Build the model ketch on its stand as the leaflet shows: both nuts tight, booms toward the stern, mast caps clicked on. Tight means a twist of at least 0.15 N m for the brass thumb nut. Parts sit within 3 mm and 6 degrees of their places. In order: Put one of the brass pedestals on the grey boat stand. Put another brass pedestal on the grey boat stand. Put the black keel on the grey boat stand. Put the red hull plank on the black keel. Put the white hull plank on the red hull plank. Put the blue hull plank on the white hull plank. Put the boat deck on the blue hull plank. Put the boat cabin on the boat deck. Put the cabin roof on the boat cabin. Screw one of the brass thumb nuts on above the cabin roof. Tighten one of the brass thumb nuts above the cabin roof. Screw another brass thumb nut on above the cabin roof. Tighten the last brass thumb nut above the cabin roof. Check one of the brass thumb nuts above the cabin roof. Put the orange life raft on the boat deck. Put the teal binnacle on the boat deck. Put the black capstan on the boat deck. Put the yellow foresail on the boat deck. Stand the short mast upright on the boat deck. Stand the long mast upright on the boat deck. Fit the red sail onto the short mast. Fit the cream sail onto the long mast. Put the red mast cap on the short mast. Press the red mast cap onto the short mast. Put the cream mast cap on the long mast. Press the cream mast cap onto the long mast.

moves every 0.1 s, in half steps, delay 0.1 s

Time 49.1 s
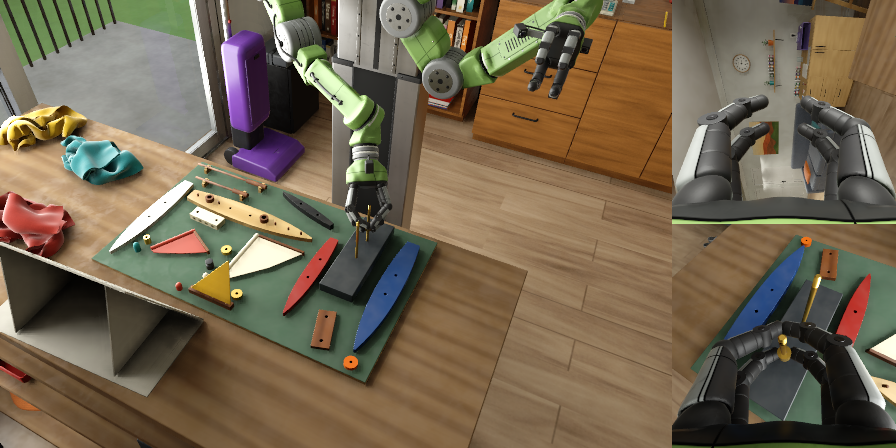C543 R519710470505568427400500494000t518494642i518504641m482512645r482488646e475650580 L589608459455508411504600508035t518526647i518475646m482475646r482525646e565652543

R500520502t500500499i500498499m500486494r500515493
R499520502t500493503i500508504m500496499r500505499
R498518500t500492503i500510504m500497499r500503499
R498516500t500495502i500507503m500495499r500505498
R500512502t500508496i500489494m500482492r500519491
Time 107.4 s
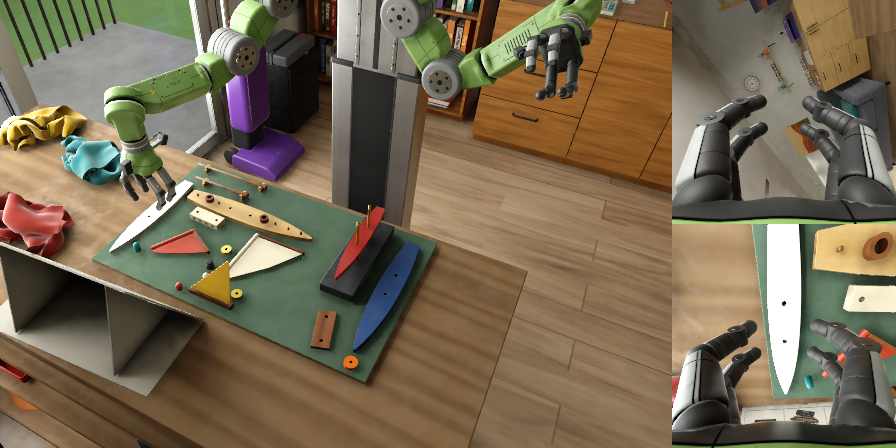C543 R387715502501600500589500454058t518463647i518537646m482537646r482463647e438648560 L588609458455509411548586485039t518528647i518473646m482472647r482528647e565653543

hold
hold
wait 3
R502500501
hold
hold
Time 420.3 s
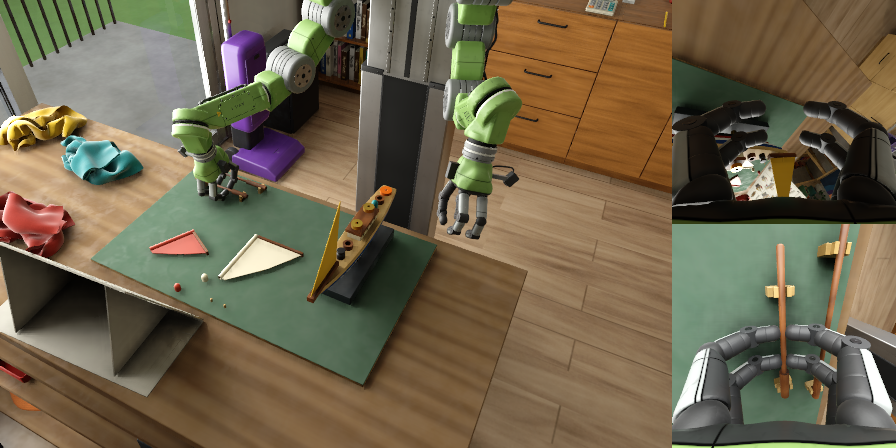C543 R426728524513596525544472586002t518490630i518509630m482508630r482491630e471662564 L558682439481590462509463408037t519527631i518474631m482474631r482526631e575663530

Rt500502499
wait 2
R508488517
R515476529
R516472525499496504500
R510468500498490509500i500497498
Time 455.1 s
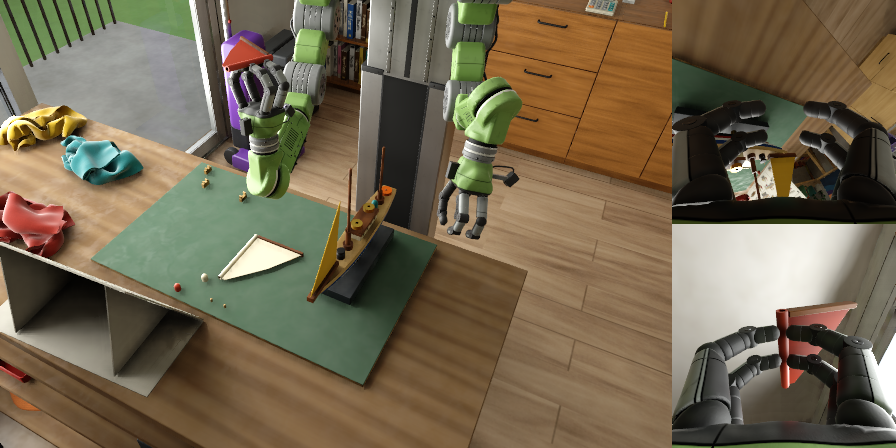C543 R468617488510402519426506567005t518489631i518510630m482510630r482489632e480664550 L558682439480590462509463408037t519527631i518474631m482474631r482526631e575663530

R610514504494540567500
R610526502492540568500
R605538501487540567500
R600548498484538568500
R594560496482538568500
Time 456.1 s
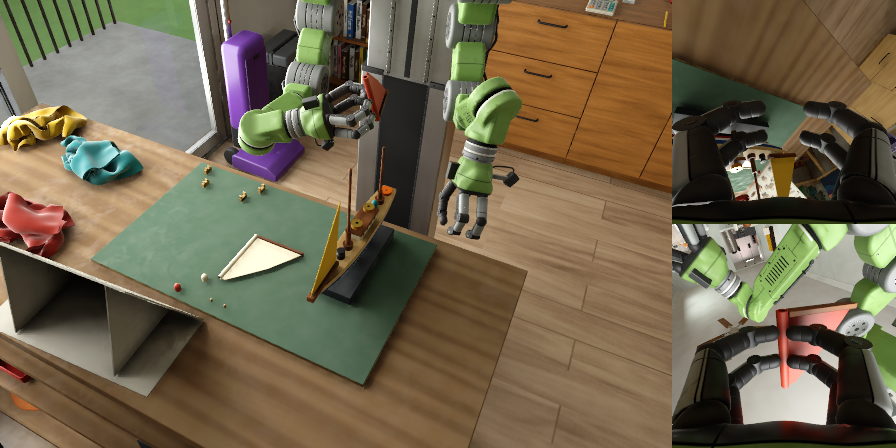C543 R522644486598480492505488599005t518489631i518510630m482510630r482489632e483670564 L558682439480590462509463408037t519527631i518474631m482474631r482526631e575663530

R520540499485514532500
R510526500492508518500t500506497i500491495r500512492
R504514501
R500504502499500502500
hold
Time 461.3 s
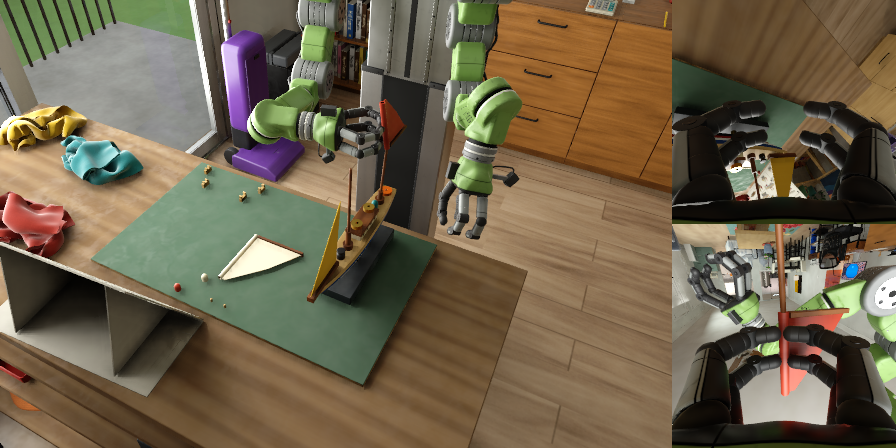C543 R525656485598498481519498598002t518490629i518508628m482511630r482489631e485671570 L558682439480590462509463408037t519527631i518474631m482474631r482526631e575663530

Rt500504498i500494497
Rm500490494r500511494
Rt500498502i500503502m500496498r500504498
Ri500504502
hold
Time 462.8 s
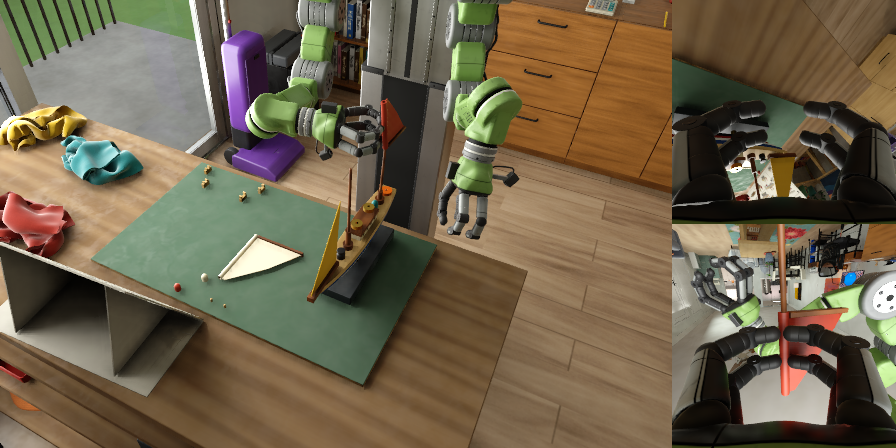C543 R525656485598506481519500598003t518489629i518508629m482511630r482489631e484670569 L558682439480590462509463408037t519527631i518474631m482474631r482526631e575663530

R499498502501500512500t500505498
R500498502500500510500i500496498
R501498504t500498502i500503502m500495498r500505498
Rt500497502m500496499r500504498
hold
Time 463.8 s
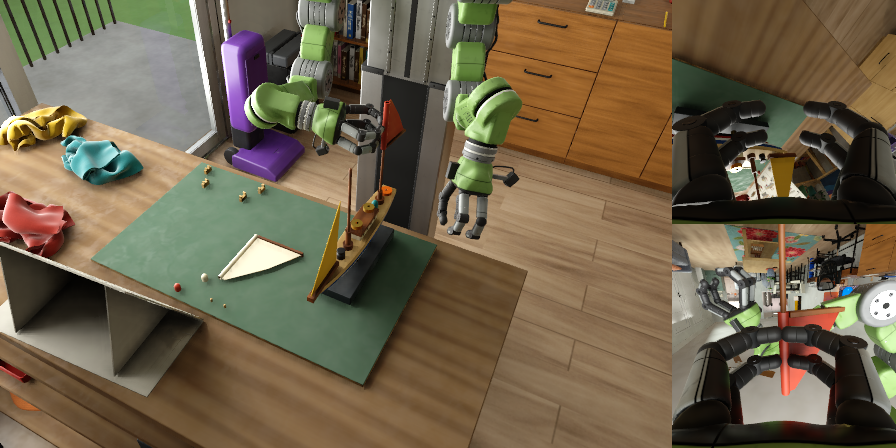C543 R525657485597514481519500598000t518492628i518505627m482511631r482489631e484670568 L558682439480590462509463408037t519527631i518474631m482474631r482526631e575663530

Rt500497501i500503502m500496498r500504498
Ri500503502
Rt500499500i500501500m500495497r500505497
Rt500503499i500496498m500491495r500509495
Rt500505497i500494496m500489493r500511493
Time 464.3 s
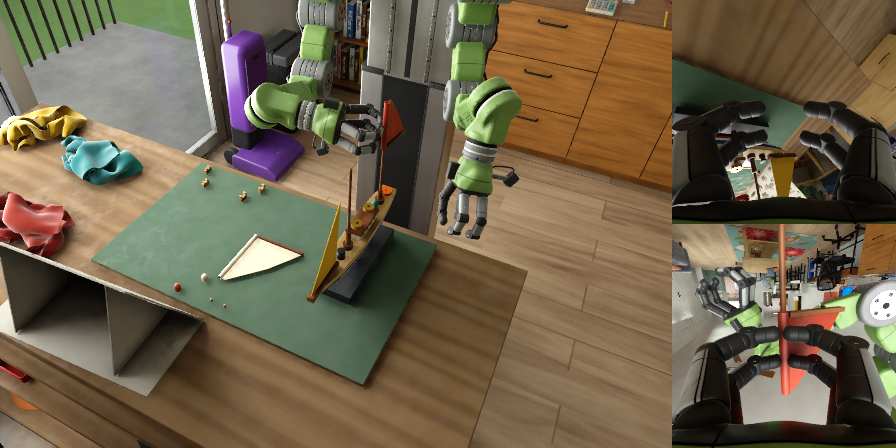C543 R525657485597514481519500598000t518490629i518506628m482511631r482489631e484670568 L558682439480590462509463408037t519527631i518474631m482474631r482526631e575663530

Rt500504498i500495497
Rt500501499i500498499m500491495r500509495
Rt500497502i500503502m500496498r500504498
hold
hold
R500502502502498500500t500502499i500498499m500493496r500507496
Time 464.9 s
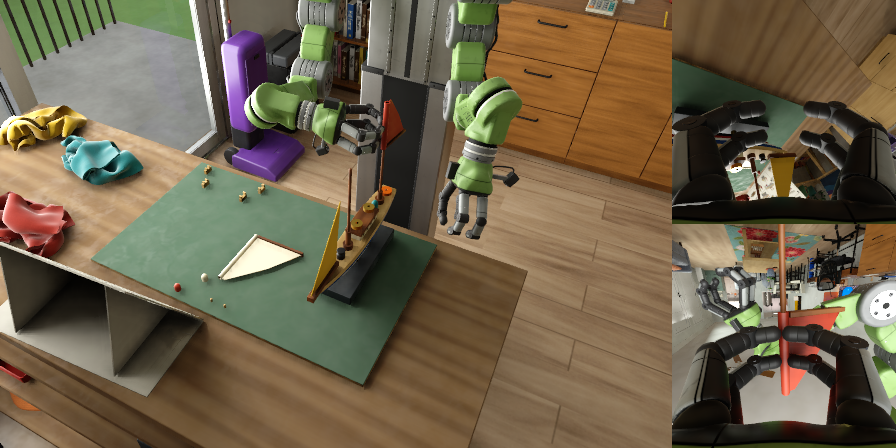C543 R525657485597514481519500598002t518489630i518507629m482511631r482489631e484670568 L558682439480590462509463408037t519527631i518474631m482474631r482526631e575663530

R499504502502496500500t500505497i500494496m500489493r500511493
R499506502502496500500
R500508500500494500500i500496498
R500508500500492500500t500499501i500502501m500495497r500505497
R500508502500492502500t500497501i500503502m500496498r500504498
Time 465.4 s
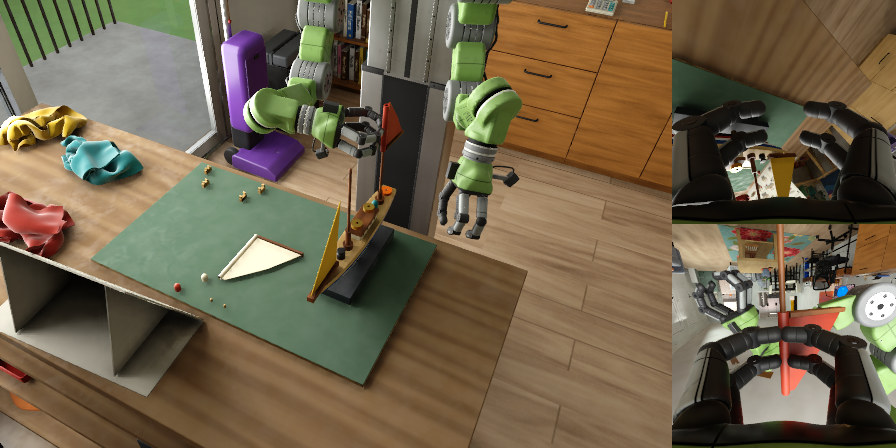C543 R524659485598514486514499599000t518492628i518505627m482511631r482489631e483670565 L558682439480590462509463408037t519527631i518474631m482474631r482526631e575663530

Rt500498501i500503502
Ri500500501m500495497r500505497
Rt500503499i500496498m500491495r500509495
Rt500505498i500493496m500489494r500511494
Rt500504498
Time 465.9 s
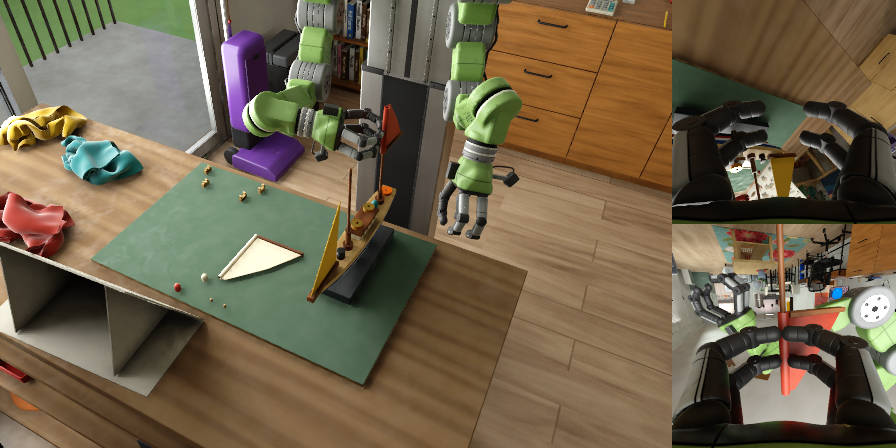C543 R525659485598514488512499599000t518492629i518505628m482511631r482489631e483670565 L558682439480590462509463408037t519527631i518474631m482474631r482526631e575663530

Rt500500499i500499499m500492495r500508495
Rt500497501i500504502m500496498r500504498
hold
hold
Rt500502499i500497498m500492496r500507496
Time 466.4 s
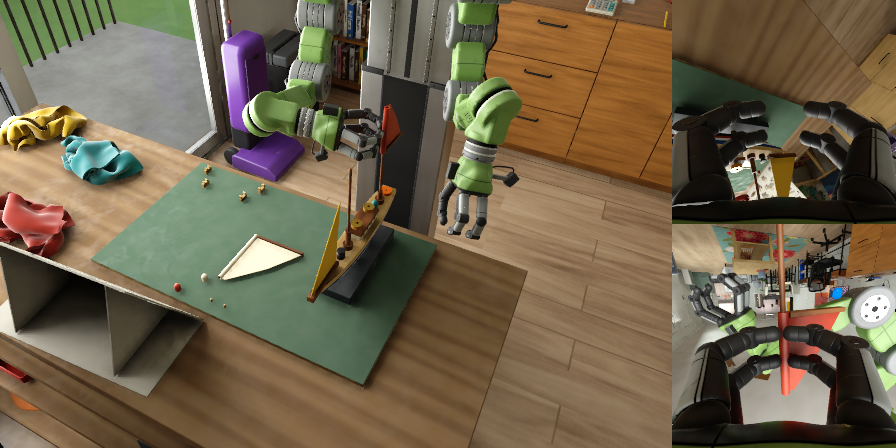C543 R525659485598514488512499599002t518489629i518508629m482511631r482489631e483670565 L558682439480590462509463408037t519527631i518474631m482474631r482526631e575663530

Rt500505497i500493495m500489493r500511493
Ri500493496
Rt500503499i500496498
Rt500498502i500503502m500495498r500505498
Rt500497502m500496498r500504498
Ri500503502
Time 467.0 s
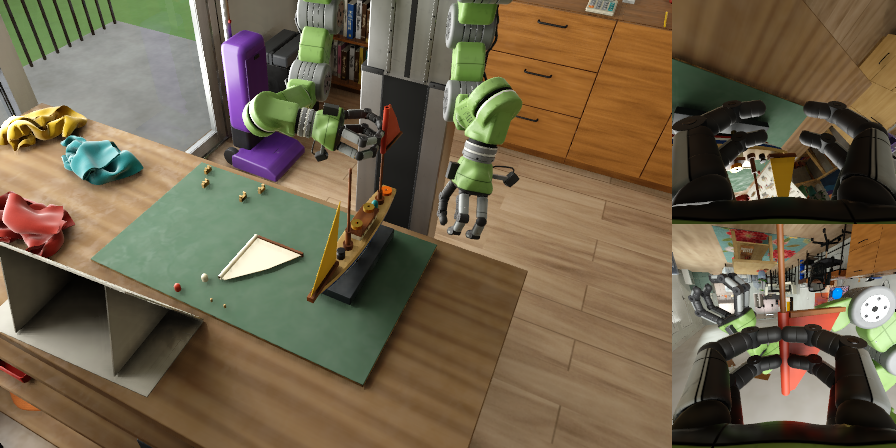C543 R525659485598514488512499599000t518490629i518506628m482511631r482489631e483670565 L558682439480590462509463408037t519527631i518474631m482474631r482526631e575663530

Rt500501500i500499500m500494497r500506497
R500506502498496499500t500504497i500495497m500490494r500510494
R500516502498490499500t500505497i500494496m500489493r500511493
R500522502498490500500
R501528506496496501500t501500500i500499500m500492496r500508496
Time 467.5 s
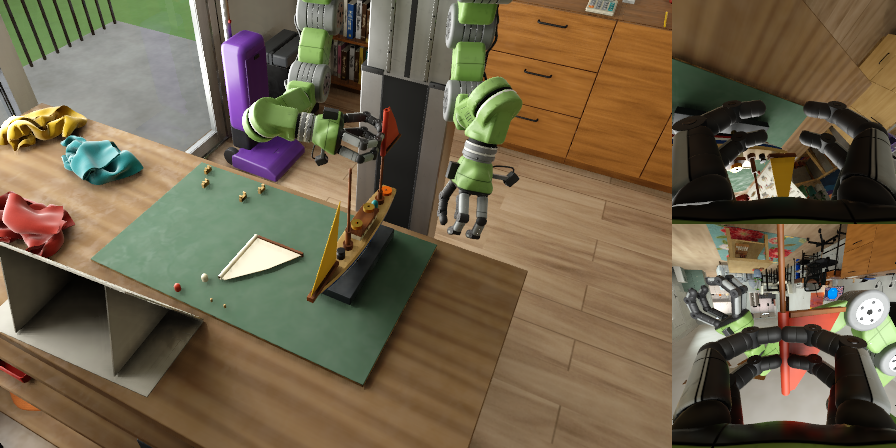C543 R525662485599514493507500600000t518492628i518505627m482511631r482489631e483670562 L558682439480590462509463408037t519527631i518474631m482474631r482526631e575663530

R504530507t500497502i500503502m500496498r500504498
R504532507497500503500
R501532506497500503500
R501534506497500503500t500502499i500498499m500493496r500507496
R501534504t500505497i500494496m500489493r500511493
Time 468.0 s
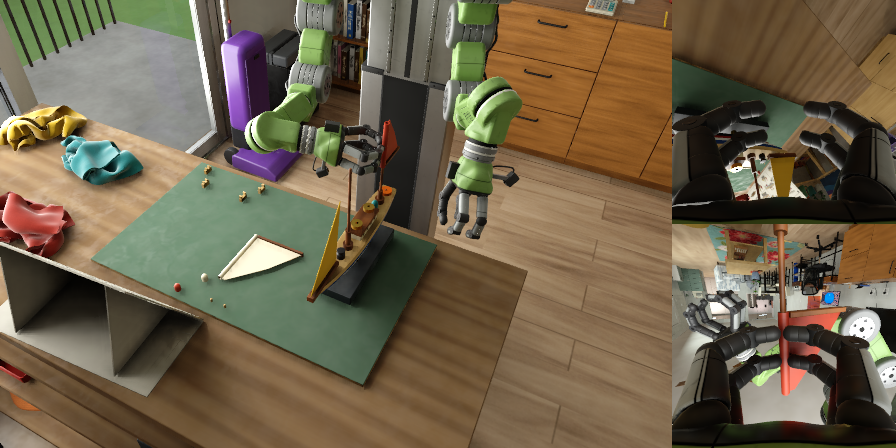C543 R525671486599515493507503600001t518490630i518507629m482511631r482489631e483671565 L558682439480590462509463408037t519527631i518474631m482474631r482526631e575663530

R500532502498500500500i500494496
R500532500
R498532500t500498501i500502502m500495498r500505498
R499532502t500497501i500503502m500496498r500504498
R499532502
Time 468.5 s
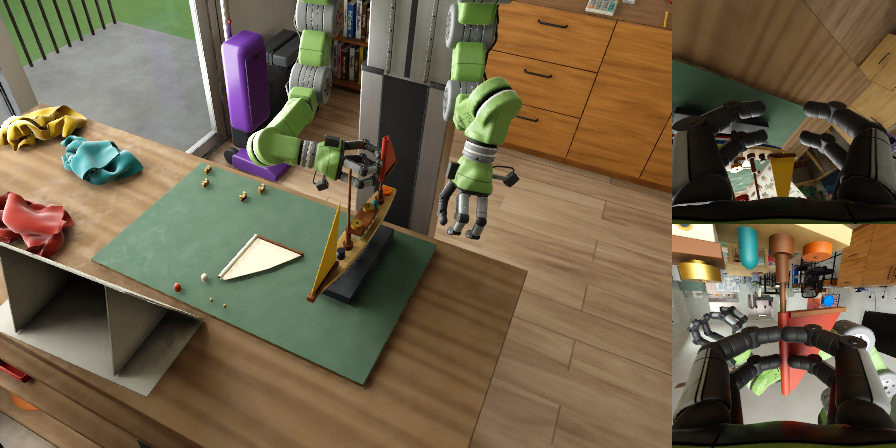C543 R525681486599515493507504600000t518490629i518506628m482511631r482489631e483672565 L558682439480590462509463408037t519527631i518474631m482474631r482526631e575663530

R500530502t500501500i500500499m500494497r500506497
R500522500t500504498i500495497m500491494r500509494
R500514500i500494496m500489493r500511493
Rt500503498
Rt500501500i500499500m500492496r500508496
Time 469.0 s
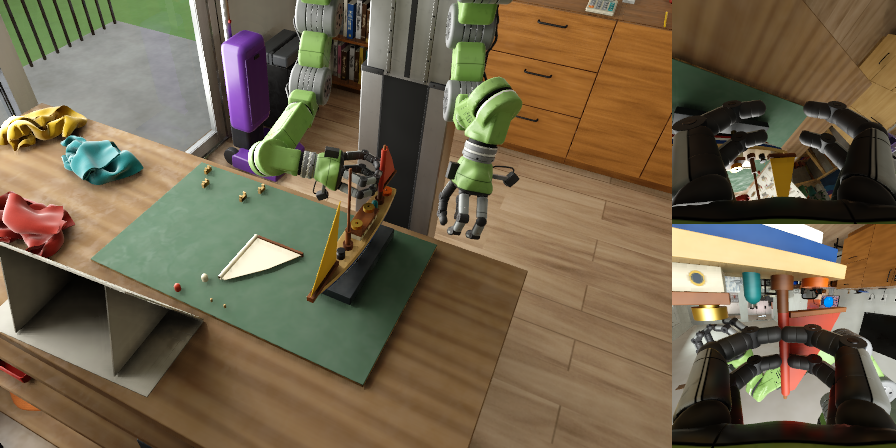C543 R525686486599515493507504600000t518492628i518505627m482511631r482489631e483673565 L558682439480590462509463408037t519527631i518474631m482474631r482526631e575663530

Rt500497501i500503502m500496498r500504498
hold
Rt500498501
Rt500502499i500498499m500493496r500507496
Rt500505497i500494496m500489493r500511493
hold
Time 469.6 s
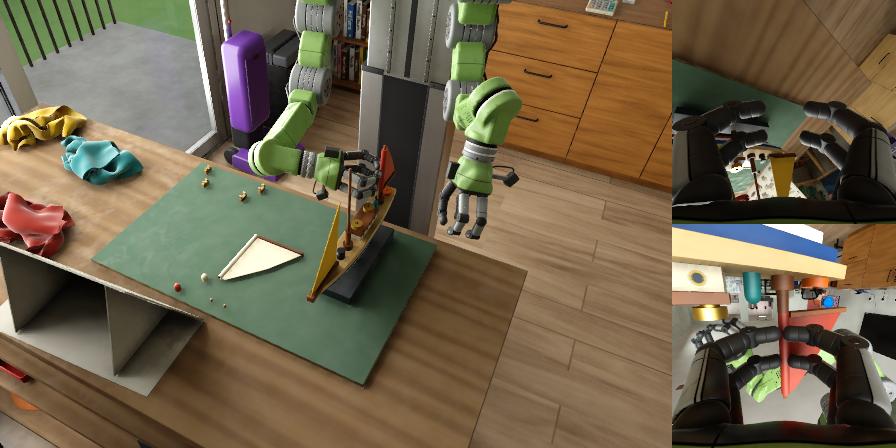C543 R525686486599515492507504600000t518491628i518505627m482511631r482489631e483673565 L558682439480590462509463408037t519527631i518474631m482474631r482526631e575663530

Rt500503499i500496498m500489494
Rt500498502i500502502m500495498r500505498
Rt500497502i500503502m500496498r500504498
Rt500497501i500504502m500498498r500502498
Rt500495501i500507502m500502499r500498499
Rt500492501i500511502m500507500r500493500
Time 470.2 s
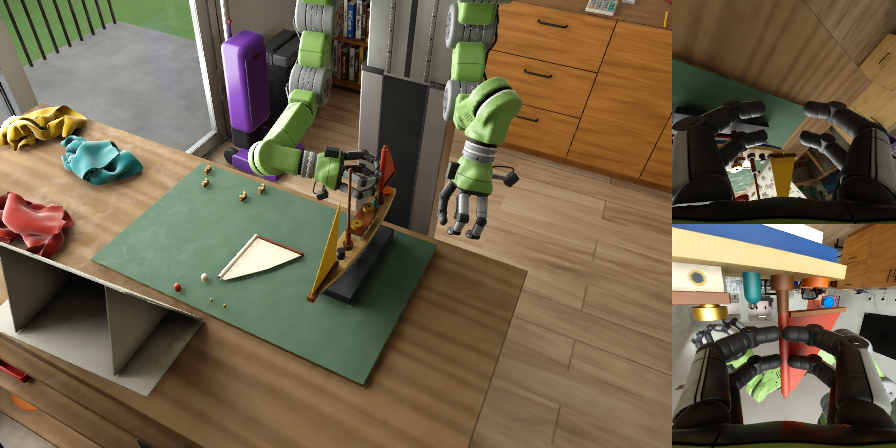C543 R525686486599515492507504600003t518489630i518508629m482511631r482489631e483673565 L558682439480590462509463408037t519527631i518474631m482474631r482526631e575663530

Rt500493501i500510501m500508500r500492500
hold
hold
hold
hold
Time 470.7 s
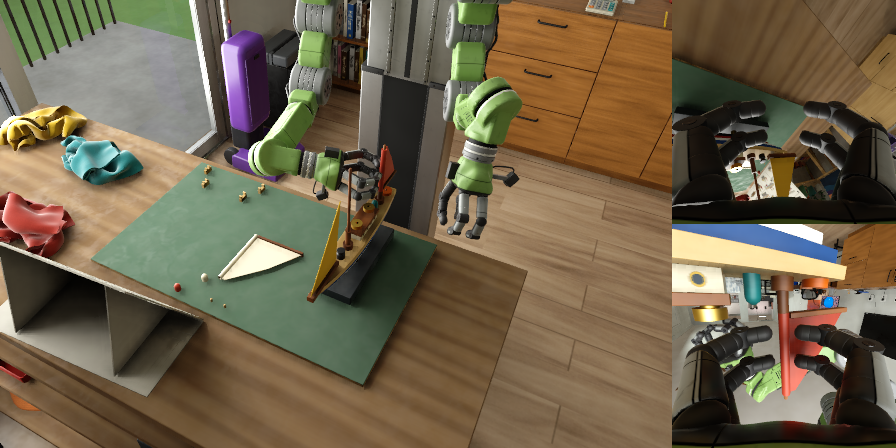C543 R525686486599515492507504600022t518481631i518519630m482519630r482481630e483673565 L558682439480590462509463408037t519527631i518474631m482474631r482526631e575663530

hold
R481500513t500499500i500501500r500499500
R460500522
R449498527
R446494525499500494500
R455476509496504474500
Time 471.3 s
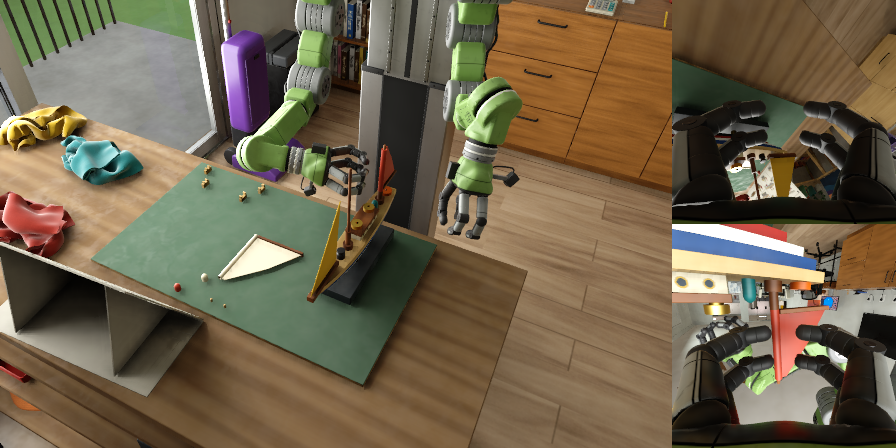C543 R515686490599514492508505600023t518480631i518520630m482519630r482480630e482673567 L558682439480590462509463408037t519527631i518474631m482474631r482526631e575663530

R464456488493508452500
R459440477489512439500
R449428475487516429500
R439422478484518426500
R430424482482520426500
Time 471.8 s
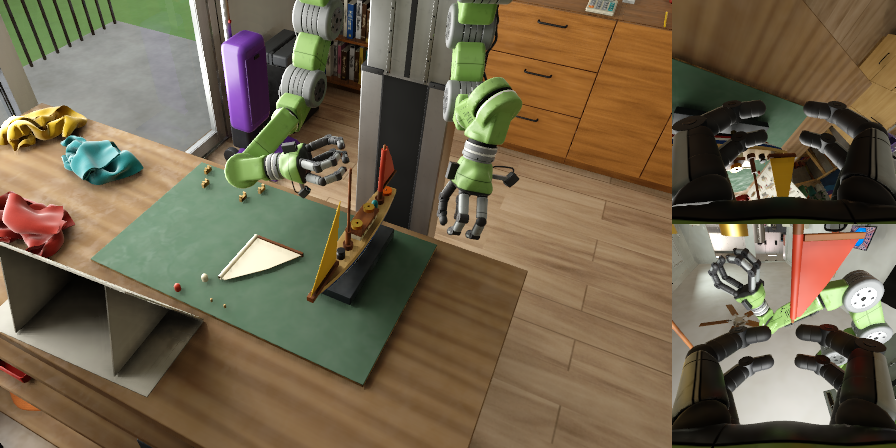C543 R502668485589458482523507597023t518480631i518520630m482519630r482480630e479673563 L558682439480590462509463408037t519527631i518474631m482474631r482526631e575663530

R423428488480522427500
R416434494480524427500
R411444497482524426500
R406454502482524426500
R404466505482526426500
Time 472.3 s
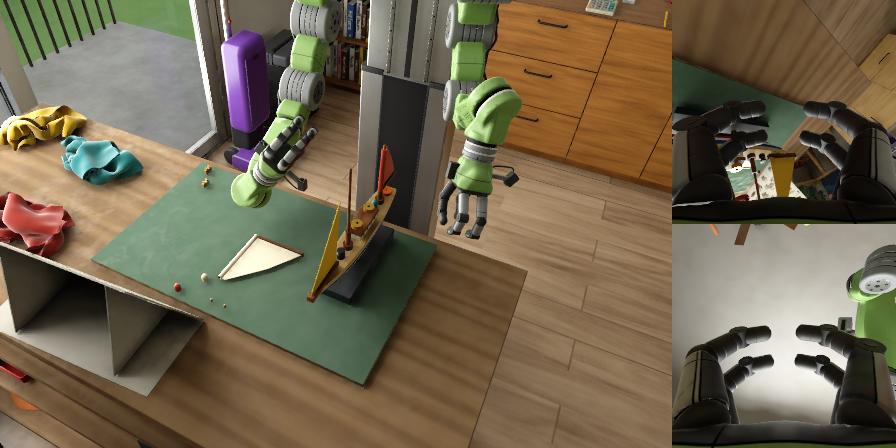C543 R477650483539410481546501589024t518480631i518520630m482519630r482480630e479672559 L558682439481590462509463408037t519527631i518474631m482474631r482526631e575663530

R403476509482526426500
R404490513484524426500
R409504514484524426500
R416518512486524425500
R422528511487522423500
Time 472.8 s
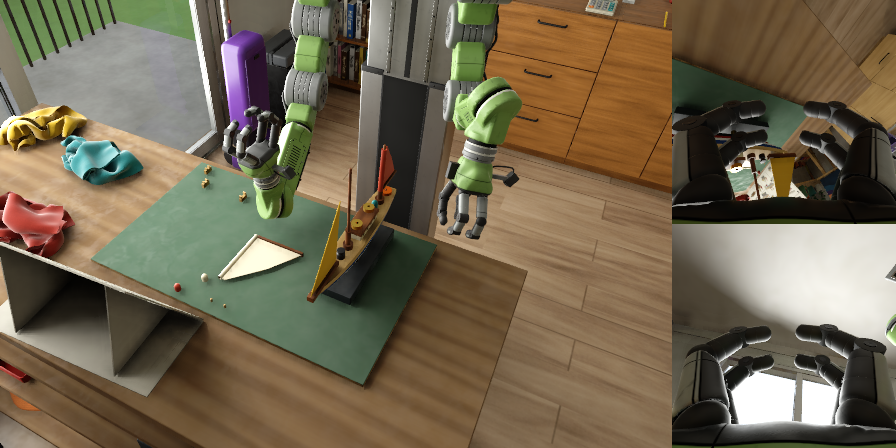C543 R450648486472404494559478578024t518480631i518520630m482519630r482480630e482671555 L558682439481590462509463408037t519527631i518474631m482474631r482526631e575663530

R434542508489520422500
R445552503491518422500
R456558496493516421500
R467562492495514421500
R482566484497510420500
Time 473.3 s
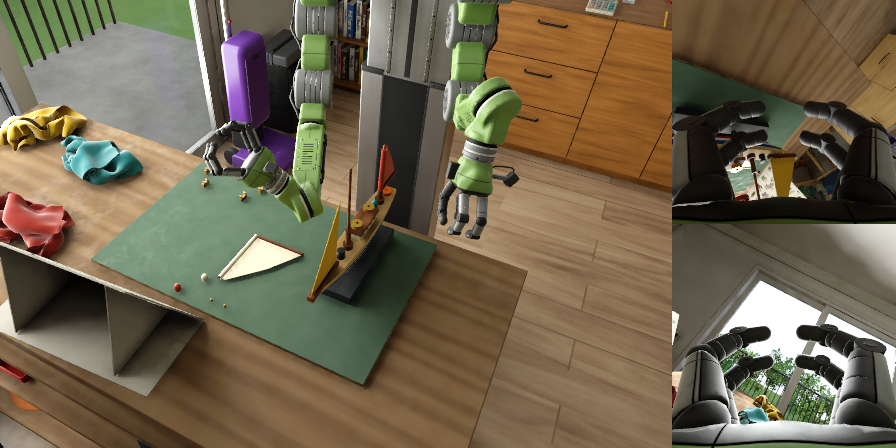C543 R433664486417446510544446571024t518480631i518520630m482519630r482480630e487668551 L558682439481590462509463408037t519527631i518474631m482474631r482526631e575663530

R494568477499508420500
R505566470501504419500
R512562464501500421500
R517556461501498421500
R519554460503496421500
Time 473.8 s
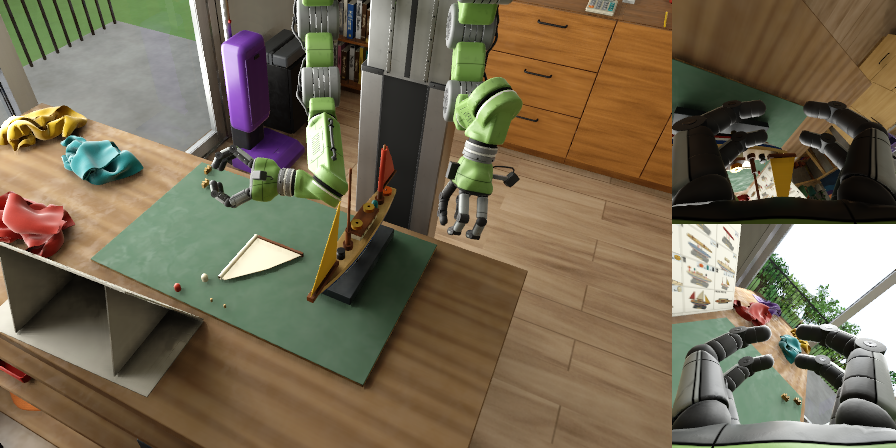C543 R434683477402514514499428569024t518480631i518520630m482519630r482480630e491663545 L558682439480590462509463408037t519527631i518474631m482474631r482526631e575663530

R517550461506492422500
R513546462506488422500
R511546469503484421500
R509546477503482421500
R506552490502480423500
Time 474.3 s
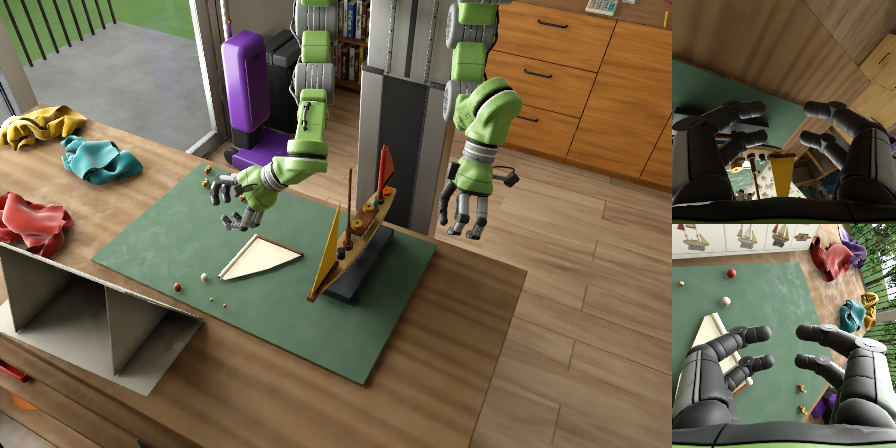C543 R439699467434575507443445562024t518480631i518520630m482519630r482480630e485658540 L558682439480590462509463408037t519527631i518474631m482474631r482526631e575663530

R506556501500480424500
R512558514498480426500
R518556522495482429500
R521550528493484438500
R523540527491488447500
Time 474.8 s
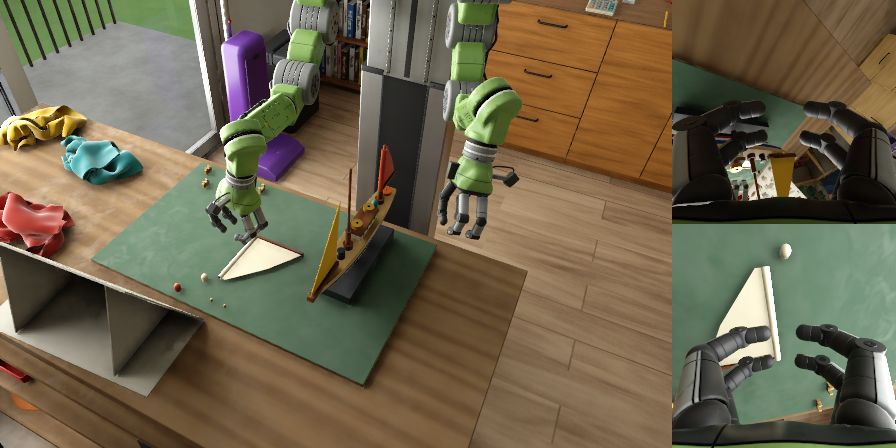C543 R445714469493600497413495549024t518480631i518520630m482519630r482480630e475659543 L558682439480590462509463408037t519527631i518474631m482474631r482526631e575663530

R520528524492494461500
R514518517494496477500
R509510510497498488500
hold
hold
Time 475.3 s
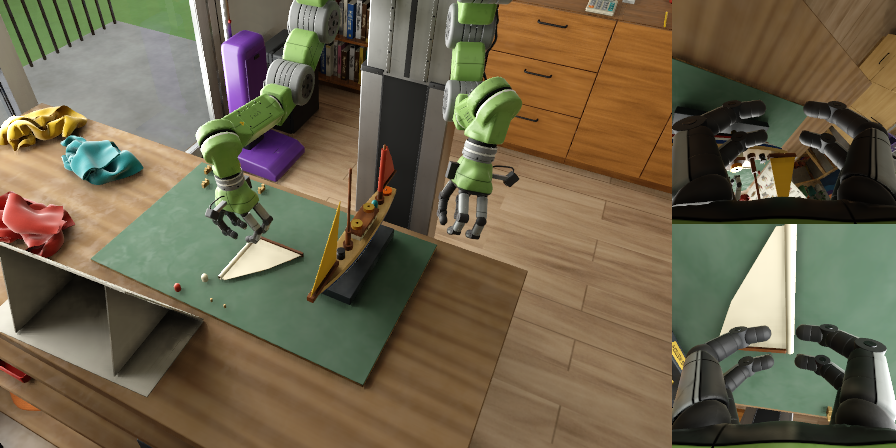C543 R449718472514599493412515545024t518480631i518520630m482519630r482480630e472661547 L558682439480590462509463408037t519527631i518474631m482474631r482526631e575663530

hold
R501516506
R504532507500498500500
R503538505
R500534502500500500500
R500528502
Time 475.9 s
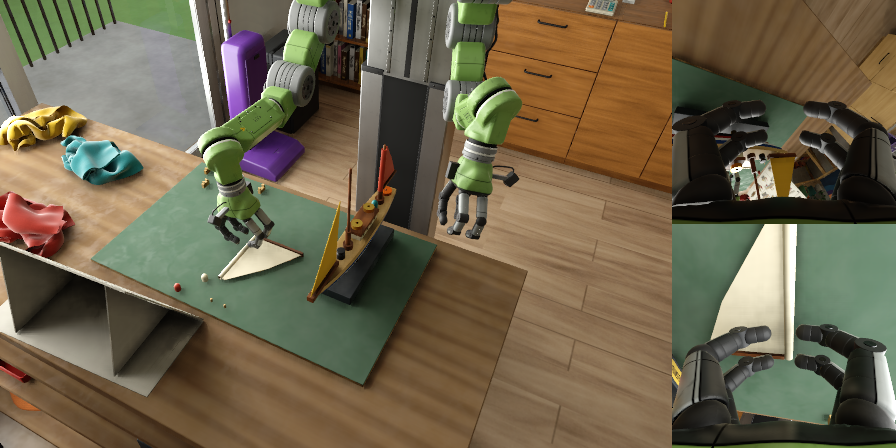C543 R449725473514599494412515544024t518480631i518520630m482519630r482480630e472663547 L558682439480590462509463408037t519527631i518474631m482474631r482526631e575663530

R500520502
R500510502
hold
hold
hold
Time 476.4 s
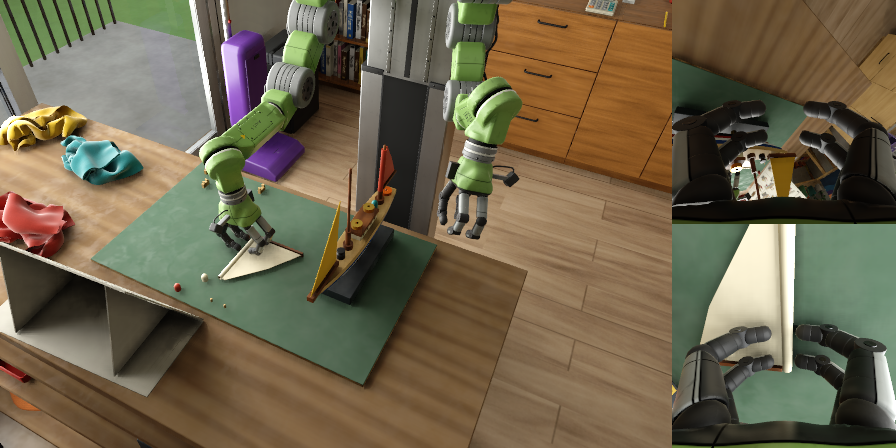C543 R449729472514599493412515545023t518480630i518520630m482519630r482480630e472663547 L558682439480590462509463408037t519527631i518474631m482474631r482526631e575663530

Rt500503500i500497500m500498500r500502500
Rt500505500i500495500m500495500r500505500
hold
Rt500503500i500495500m500495500r500505500
Rt500502500i500495500m500495500r500504500
Rt500502501i500501500m500501500r500504501
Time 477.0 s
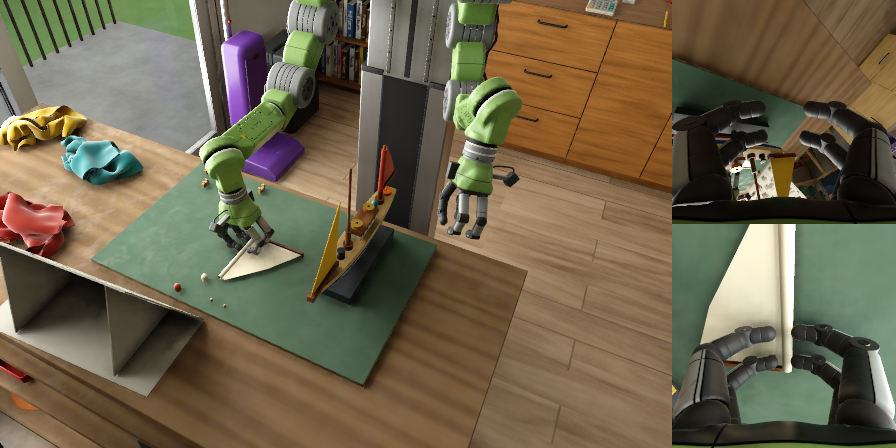C543 R449729472514599493412515545013t518486630i518514631m482514631r482486630e472663547 L558682439480590462509463408037t519527631i518474631m482474631r482526631e575663530

Rt500503501i500501500m500501500r500504501
Rt500503501r500504501
Rt500504500r500505500
Rt500504500r500505500
Rr500505500
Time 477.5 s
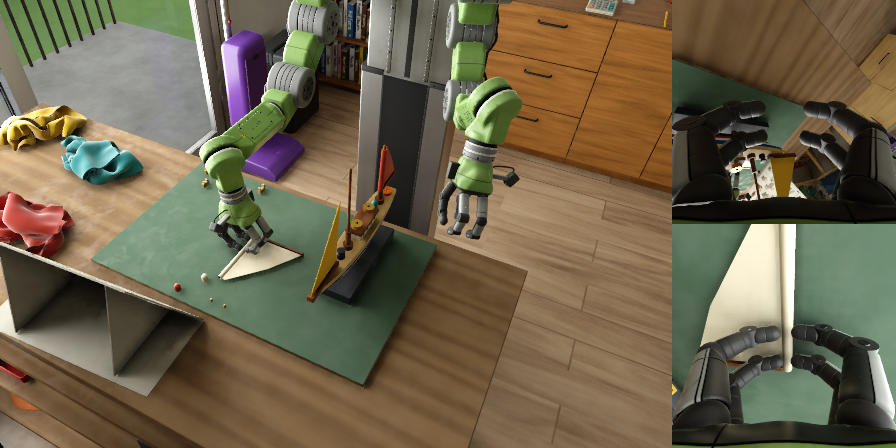C543 R450728472514599493412515545009t518491630i518515631m482515631r482492630e472663547 L558682439480590462509463408037t519527631i518474631m482474631r482526631e575663530

Rt500503501r500501501
Rt500503501r500499501
Rt500503501
Rt500499500i500497499m500497499r500502499
Rt500501498i500494497m500494497r500506497
Ri500493497
Rm500493497r500507497
Rt500503498i500493496m500493496r500508496
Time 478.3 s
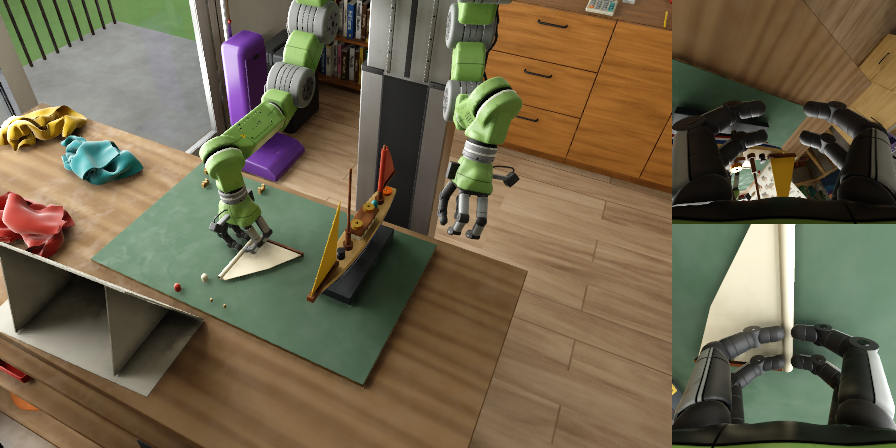C543 R449728472514599493412515545006t518493630i518515631m482515631r482493630e472663547 L558682439480590462509463408037t519527631i518474631m482474631r482526631e575663530

Ri500492496m500492496
Rt500504497m500491495r500509495
R500500502i500490495m500490495r500510495
R500482502t500505497m500489494r500511494
R499462496499498502500
R499444471492496516500
R501434446487494532500
R504424431484496543500
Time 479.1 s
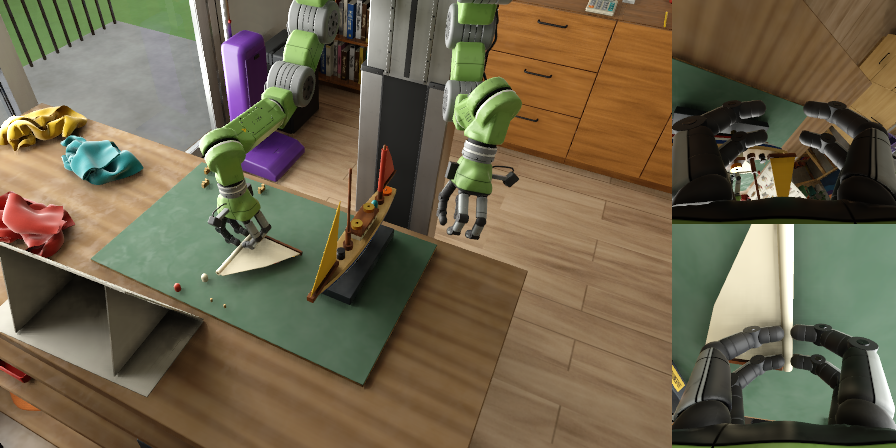C543 R449720468506599490410509543006t518493630i518514631m482515631r482493631e475661546 L558682439481590462509463408037t519527631i518474631m482474631r482526631e575663530

R503416427479498550500
R500410432476504555500
R494406442472510560500
R485410456466514564500
R478416470464516564500
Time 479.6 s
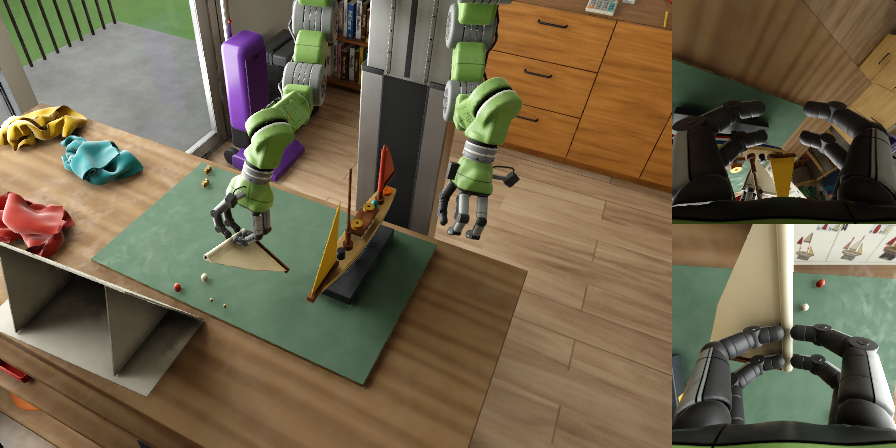C543 R447696449457585471416474548006t518493630i518514631m482514631r482493631e484660543 L558682439481590462509463408037t519527631i518474631m482474631r482526631e575663530

R475422483460518563500
R473428492455518562500
R477434497451512559500
R481440498446506558500
R490450500443496555500
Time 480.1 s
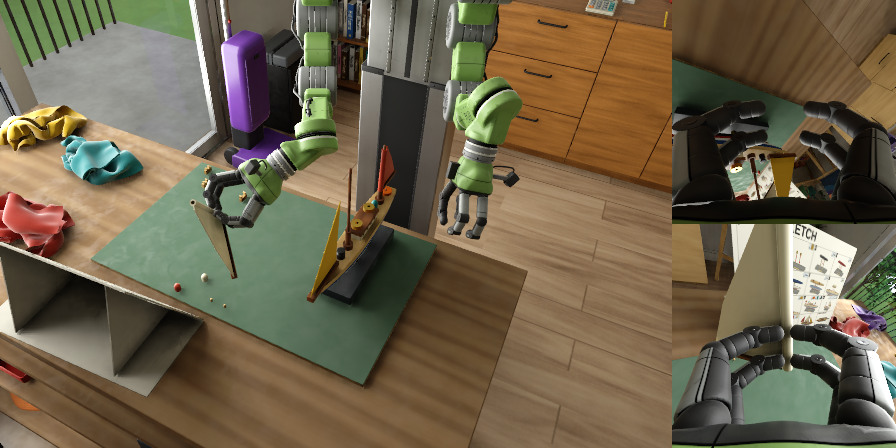C543 R439674445416532456446459573005t518493630i518514630m482514630r482493631e489666550 L558682439480590462509463408037t519527631i518474631m482474631r482526631e575663530

R501456498442486551500
R513468495443474545500
R522478490444464538500
R531486484445454530500
R536488481449444521500
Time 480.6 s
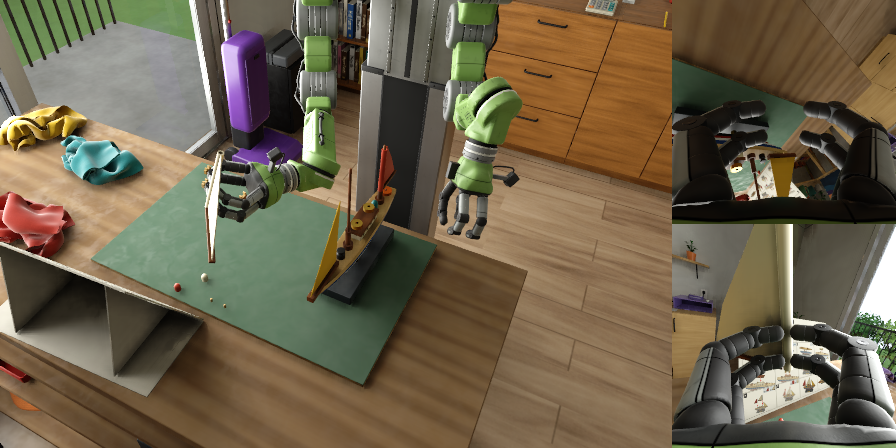C543 R443662441427470439442479579005t518493630i518514630m482514630r482493631e488673557 L558682439480590462509463408037t519527631i518474631m482474631r482526631e575663530

R540488478456438513500
R541482476461434508500
R541474476466430504500
R544466477472428503500m500490495r500511492
R547456480476426502500
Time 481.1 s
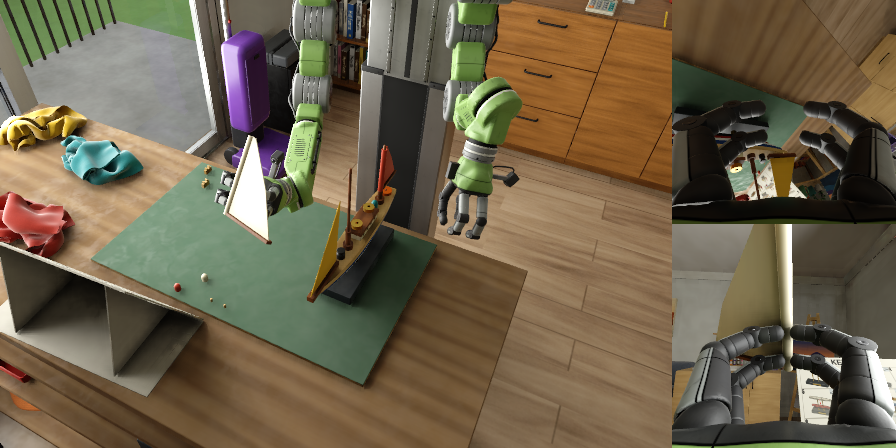C543 R456655434472439426407497537005t518493630i518514630m482514630r482493631e484673553 L558682439480590462509463408037t519527631i518474631m482474631r482526631e575663530

R552448483481424505500
R555444489487424507500
R559444496492424510500
R565446505500424516500
R568448510505424521500
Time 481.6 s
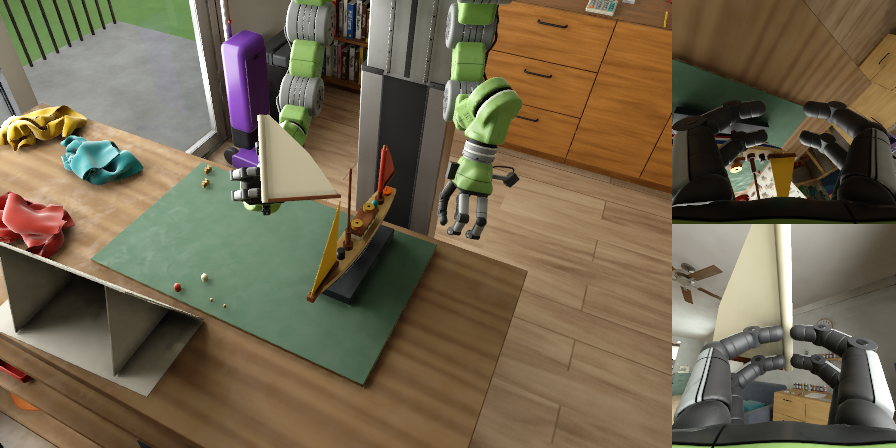C543 R474641430527429435405493469005t518493630i518514630m482515631r482494630e477668543 L558682439480590462509463408037t519527631i518474631m482474631r482526631e575663530

R568458518512426526500
R566468525518430531500
R563478532524436537500
R563488538529440542500
R556500544534446545500
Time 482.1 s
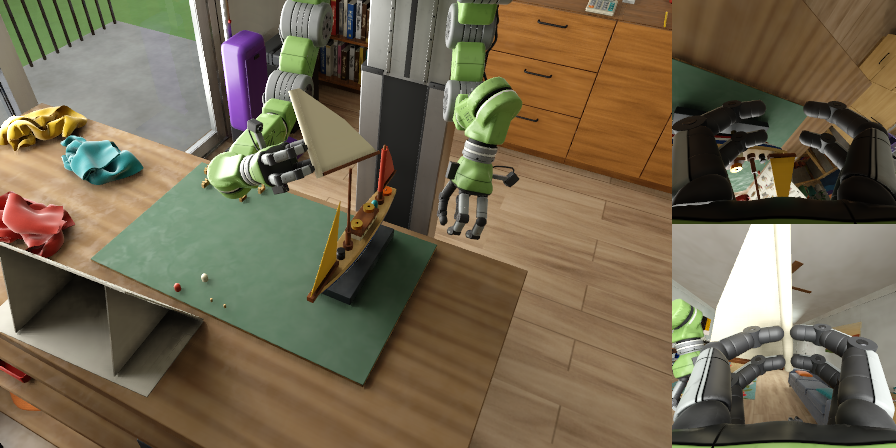C543 R495633437579453459447482417005t518493630i518514631m482515631r482494630e471660534 L558682439480590462509463408037t519527631i518474631m482474631r482526631e575663530

R548508546536454547500
R535512543535466543500r500510494
R525512537529476536500
R514514525521484526500
R506512515512490514500
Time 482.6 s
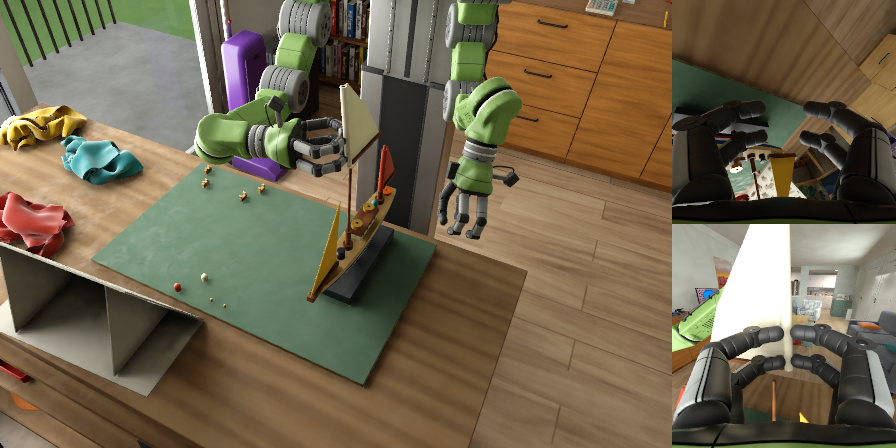C543 R506637447598496481481498402005t518493630i518514631m482515631r482494630e470656530 L558682439480590462509463408037t519527631i518474631m482474631r482526631e575663530

R502508508
R499502504500498502500
hold
hold
Rm500489493
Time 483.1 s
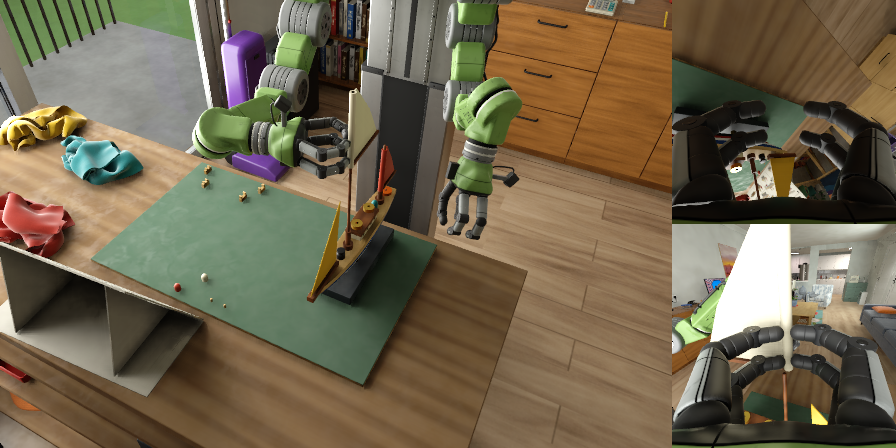C543 R507639448599500484484500401005t518493630i518514631m482515631r482493630e470655530 L558682439480590462509463408037t519527631i518474631m482474631r482526631e575663530

hold
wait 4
R502500508502506500500
R505500511506510499500
R502500510504508499500
R501498506m500488493r500510495
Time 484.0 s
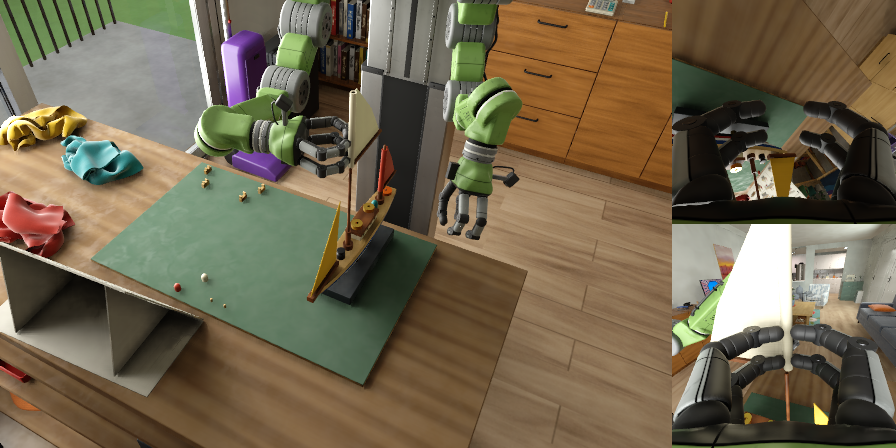C543 R507639449598500479479503402005t518493630i518514631m482515631r482493630e471658533 L558682439480590462509463408037t519527631i518474631m482474631r482526631e575663530

hold
hold
hold
hold
hold
